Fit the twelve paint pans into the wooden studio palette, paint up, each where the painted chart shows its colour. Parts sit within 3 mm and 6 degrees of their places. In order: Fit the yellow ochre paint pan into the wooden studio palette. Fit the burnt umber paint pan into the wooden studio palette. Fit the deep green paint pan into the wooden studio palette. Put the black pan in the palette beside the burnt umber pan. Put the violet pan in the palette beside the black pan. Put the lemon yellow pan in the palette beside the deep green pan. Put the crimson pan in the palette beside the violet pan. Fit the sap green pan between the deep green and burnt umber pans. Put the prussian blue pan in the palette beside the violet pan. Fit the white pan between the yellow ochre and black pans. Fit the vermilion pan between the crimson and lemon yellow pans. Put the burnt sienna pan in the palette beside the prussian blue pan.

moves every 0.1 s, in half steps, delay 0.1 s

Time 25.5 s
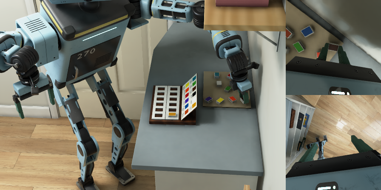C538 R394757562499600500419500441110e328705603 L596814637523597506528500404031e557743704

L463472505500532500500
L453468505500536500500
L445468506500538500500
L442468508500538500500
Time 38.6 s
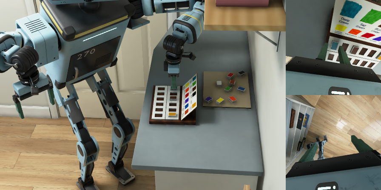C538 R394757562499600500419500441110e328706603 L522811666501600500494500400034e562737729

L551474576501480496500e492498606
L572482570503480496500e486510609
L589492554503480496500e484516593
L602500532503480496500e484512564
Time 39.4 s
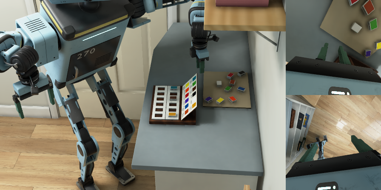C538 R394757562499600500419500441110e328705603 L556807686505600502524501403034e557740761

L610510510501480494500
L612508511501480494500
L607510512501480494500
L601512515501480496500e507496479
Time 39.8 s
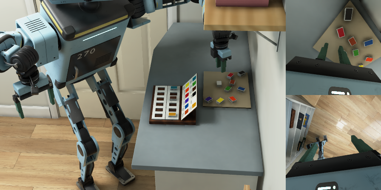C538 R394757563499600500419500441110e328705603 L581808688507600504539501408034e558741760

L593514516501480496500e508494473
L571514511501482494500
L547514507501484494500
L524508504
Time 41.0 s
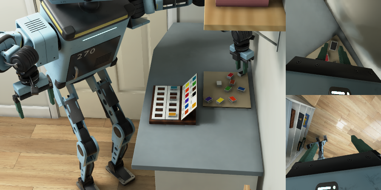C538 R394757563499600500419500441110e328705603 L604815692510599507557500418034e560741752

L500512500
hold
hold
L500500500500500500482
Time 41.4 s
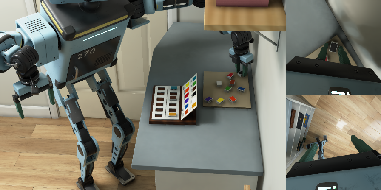C538 R394757562499600500419500441110e328705603 L603818691510599507557500418034e560742752

hold
hold
hold
hold
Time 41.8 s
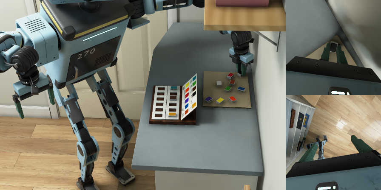C538 R394757562499600500419500441110e328705603 L603818692510599507557500418021e560742752

hold
L500480500500500500504
L498460498
L483458489500506500500
L463466476500512502500
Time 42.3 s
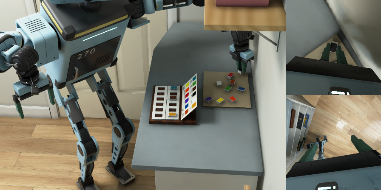C538 R394757563499600500419500441110e328705603 L603813691510599507557500418021e560741753

L443464461500516500500
L430460453500516500500e501482492
Re500494502 L421460448500516502500e503478482
L417462447502516502500e504482476
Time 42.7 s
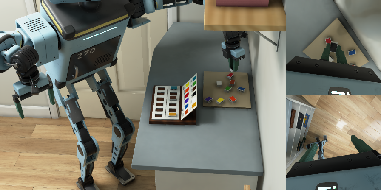C538 R394756562499600500419500441110e328705603 L590804682511599505547499412021e560739753

L415466449502518500500e504486470
L415464447500518500500e503478464
L415464447500516502500
L415464449500516502500
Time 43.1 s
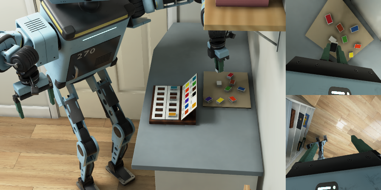C538 R394757563499600500419500441110e328705604 L571797671512599504535500406021e561734746

L415466449500518500500
L412470450500518500500
L410478450500516502500e497474441
L411490448500516502500e494476432
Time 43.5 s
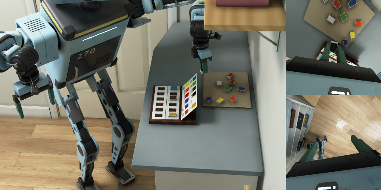C538 R394757562499600500419499441110e328705604 L552790660512599503522500402021e561730735

L415512449500516500500e493486428
L419536447500518500500e490500420
L427552447500518502500e488514419
L433560447500516502500e484522419
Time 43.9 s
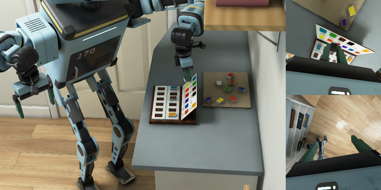C538 R394757563499600500419500441110e328705604 L533794648512599502509501400021e559727719

L441560451498516500500e483522425
L448558456498516500500
L461546466498516502500
L475536478500514500500
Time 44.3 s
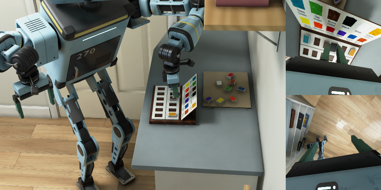C538 R394757562499600500419500441110e328705604 L521807638512599500497500400021e555732702

L489518490500508500500
hold
hold
hold
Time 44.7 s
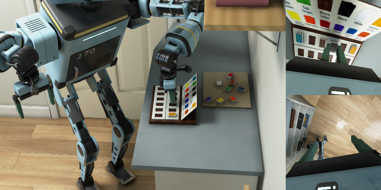C538 R394757562499600500419500441110e328705604 L518810636512599499492500400021e554735698

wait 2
L496504499
L494508499
L496512499
L498514500
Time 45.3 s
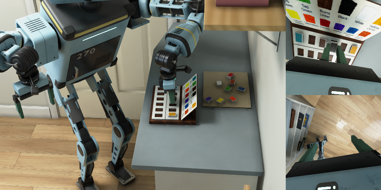C538 R394757563499600500419500441110e328705604 L518811636512599499492500400021e554735697

L500518502
L500520502500500500510
L500514500500500500508
hold
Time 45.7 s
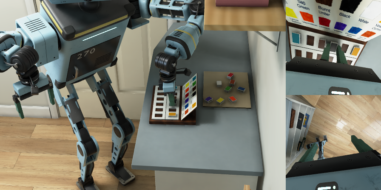C538 R394757563499600500419500441110e328705604 L517815636512599499492500400021e554737697

hold
hold
hold
L500486500
L502472500500498500505
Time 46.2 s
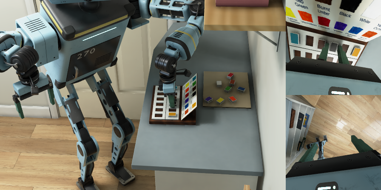C538 R394757562499600500419500441110e328705604 L517815636512599499492500400029e553738697

L512460504500490502500e507476519
L525452506497478506500e513474534
L545440509497472508500e516474545
L561432511497470510500e520478556
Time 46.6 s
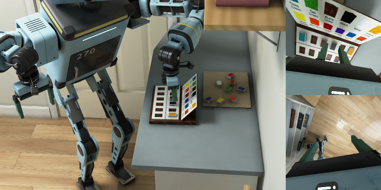C538 R394757562499600500419500441110e328705604 L521806637509600499503499400034e555733701

L573434511497468510500e515478559
L583444510499468510500
L592464510499470510500
L598484509497470508500
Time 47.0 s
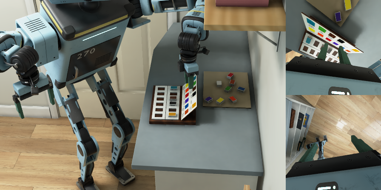C538 R394757563499600500419500441110e328705603 L538792639502600498527498404034e558729713

L591522512497470508500
L577554514497468510500
L550574516497468508500e507532519
L524580514497470508500e505530519
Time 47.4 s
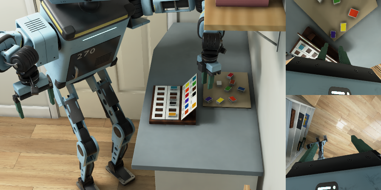C538 R394757563499600500419500441110e328705604 L557799642495600495549498413034e561734721

L507568509497472508500e504528515
L501548506497476506500e502520510
L499524504497486504500
hold
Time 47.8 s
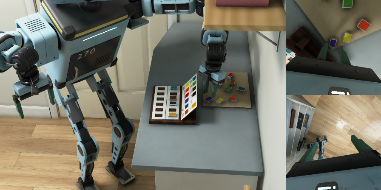C538 R394757562499600500419500441110e328705604 L559812644491599492565500424034e561740723

hold
hold
L496516499502500498500
L494530501
L496530501
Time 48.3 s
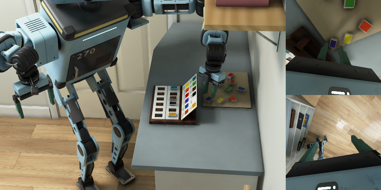C538 R394757563499600500419500441110e328705604 L558813644492599492566500425034e562741723

L500520500
L500512500
hold
hold
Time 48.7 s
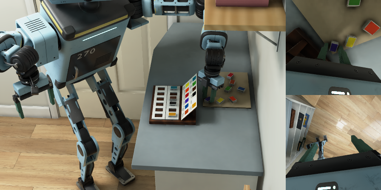C538 R394757563499600500419500441110e328705604 L558818644492599493566500425034e561743723

L500498500500500500482
hold
hold
hold
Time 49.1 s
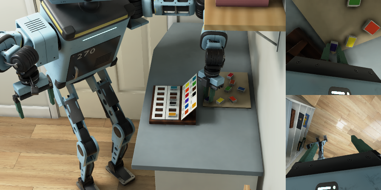C538 R394757562499600500419500441110e328705604 L558818644492599493566500425022e561743723

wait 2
L502480500500500500504
L502460500500502500500
L501446496500510500500
L497440493500520502500
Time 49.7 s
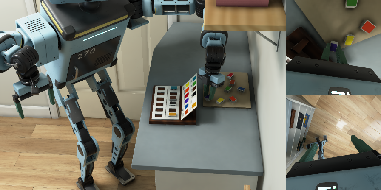C538 R394757562499600500419500441110e328705604 L558814644492599492565500424021e562741724

L492424489500524502500e497466493
L484412485502526500500e494458485
L458416486502528500500
L433436488500528500500
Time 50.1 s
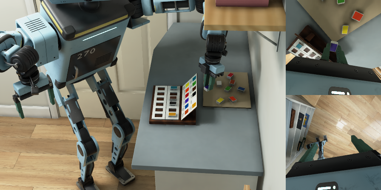C538 R394756563499600500419500441110e328705604 L556798642490599494551500414021e561734722

L410472491500526500500
L400502493500526502500
L399530497500528502500e497504469
L403542498500528500500e492504460
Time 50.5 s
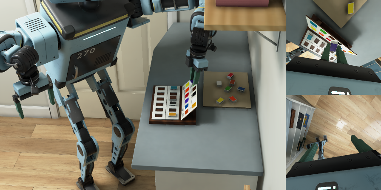C538 R394757563499600500419500441110e328704603 L538790640489599496533500405021e560731717

L404548496500526500500e490512456
L406550494500526502500e487516450
L416552493500528502500
L426552493500528502500
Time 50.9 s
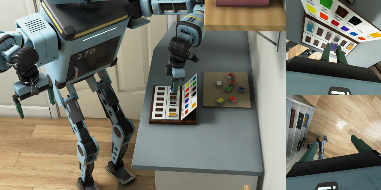C538 R394757563499600500419500441110e328705604 L517800639488599499512500401021e558733708

L444544494500524502500
L464532495500520500500
L482516497500512500500
hold
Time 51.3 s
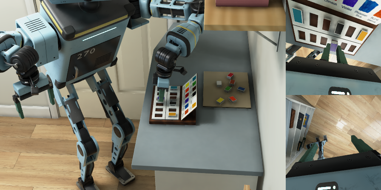C538 R394757562499600500419500441110e328705604 L504810637488599501494500400021e554738698

hold
hold
hold
L500510500
L498520500498502500500
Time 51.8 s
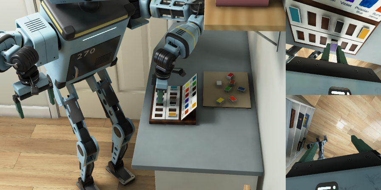C538 R394757562499600500419500441110e328705604 L503811637488599501492500400021e554739698

L498524500
L500522500500500500510
L500514500500500500508
hold
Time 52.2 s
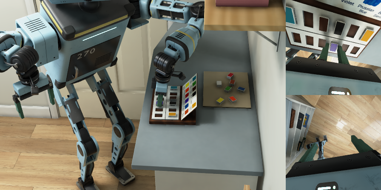C538 R394757562499600500419500441110e328705604 L503815637488599501491500400031e554741697

hold
hold
hold
L500486500
L504472501500498500505
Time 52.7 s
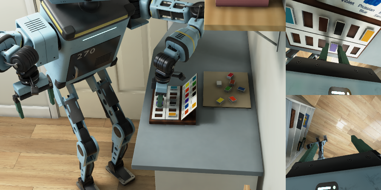C538 R394757562499600500419500441110e328705604 L503815637488599501491500400029e554741697

L522466501500488498500e504476513
L544466503503478496500e509474524
L566458502503474496500e514476539
L582450504501472496500e515474547
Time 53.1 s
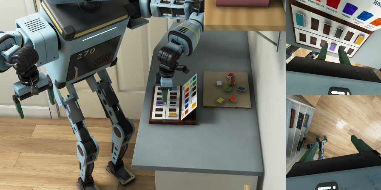C538 R394757562499600500419500441110e328705604 L510808638490599501502501400034e555737701

L592444506501470496500e515474551
L594442504503470496500e512476544
L597448502503470496500e507482535
L601458503503470496500e505484531
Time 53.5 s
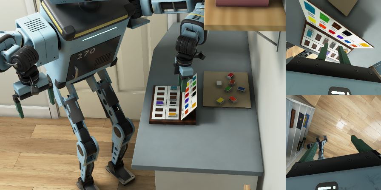C538 R394756563500600500419500441110e328705604 L530795638492600499525501403034e558732711

L605482504503470494500
L605508504501470494500
L598542507501470496500
L588562507501470496500
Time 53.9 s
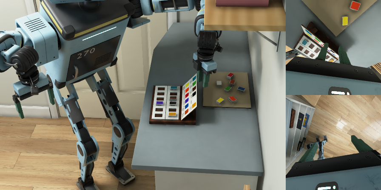C538 R394757562499600500419500441110e328705604 L553793639495600499546501411034e559731717

L574572507503470494500
L560572505503470494500e501526494
L542560504501474494500e500516490
L526542502501478494500
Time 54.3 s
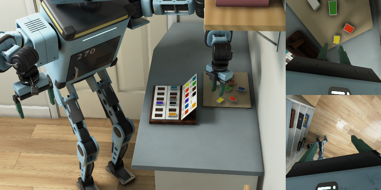C538 R394757562499600500419500441110e328705604 L568809641498600500565501424034e560738716

L512518500499486496500
L504510503
L500500500500500500500
hold
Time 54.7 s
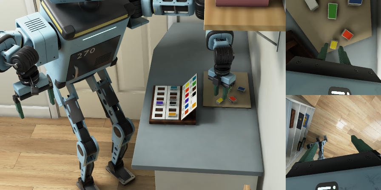C538 R394757562499600500419500441110e328704603 L571813641500600500571500430034e560739716

L500502500
L500512498
L498524498
L498526498
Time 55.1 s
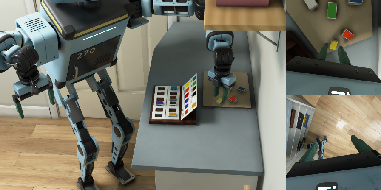C538 R394757563499600500419500441110e328704603 L570815641500600500571500430034e560740715

L500522500
L500512500
hold
hold
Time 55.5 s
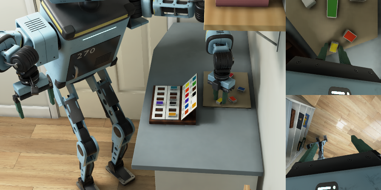C538 R394757562499600500419500441110e328704603 L570818641500600500571500430034e560742714

L500500500500500502482
hold
hold
hold
hold
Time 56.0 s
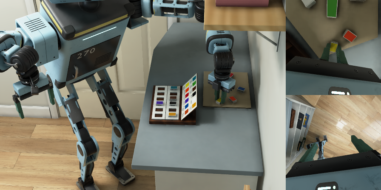C538 R394757562499600500419500441110e328704603 L570818641499600500571501430021e560742714

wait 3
L500480500500500500504
L498458502
L489450504500508500500
L478450511500518500500
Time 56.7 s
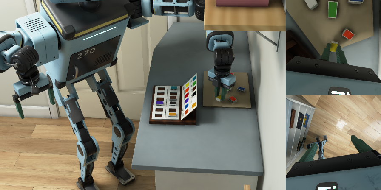C538 R394757562499600500419500441110e328704603 L570813641499600500571500429021e560740715

L465438517500524500500e502464525
L452430525500526500500
L439428527500528500500
L431432528502526500500
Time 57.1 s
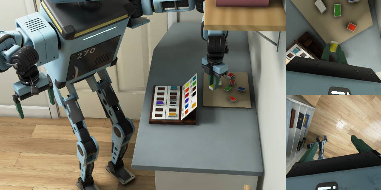C538 R394757562499600500419500441110e328704603 L561799645500600500556500417021e561734721

L423448529502526500500
L415468530502526502500
L409496529500526502500
L409520529500526500500e498498498
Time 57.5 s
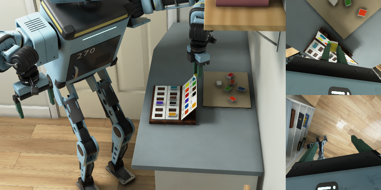C538 R394757562499600500419500441110e328704603 L544789652500600500539500408021e561729727

L413538529502526500500e499500492
L415546528500526502500
L417550528500528502500
L419552530500526500500
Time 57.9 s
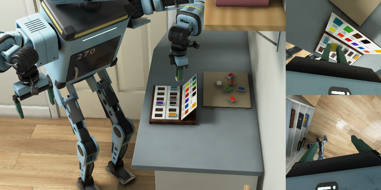C538 R394757562499600500419500441110e328705604 L524798658501600500519500402021e561730726

L425550531500526500500
L433546528500526502500
L450536521500524502500
L465526515500520500500
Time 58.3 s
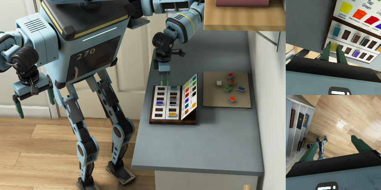C538 R394757562499600500419500441110e328705604 L509808664500600500499500400021e561735720

L483514508500512500500e496500485
hold
hold
hold
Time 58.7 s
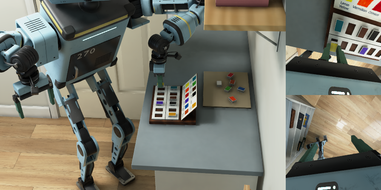C538 R394757562499600500419500441110e328705604 L505811666500600500492500400021e560736717

L502508500
L504518499502500500500
L504522499
L502520500500500500510
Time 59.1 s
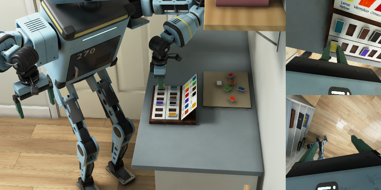C538 R394757563499600500419500441110e328705604 L506814665500600501492501400021e560737716

L500514502500500500508
hold
hold
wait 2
L500486498
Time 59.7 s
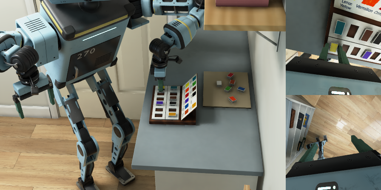C538 R394757562499600500419500441110e328705604 L506816666500600501492501400029e560739716

L504474501500498500505
L518472515500490500500
L536480530500480500500
L558484543498472500500
